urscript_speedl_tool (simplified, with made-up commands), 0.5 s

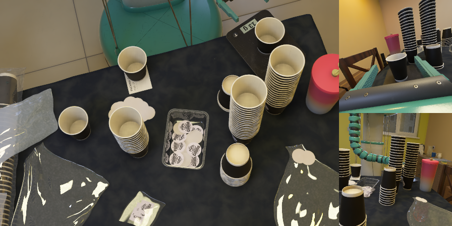R 121 1475 847, 56 -9 -82, -82 0 -57, 100. Camera 1596, -7 94 33, 100 8 0

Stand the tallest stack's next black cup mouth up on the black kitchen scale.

halt
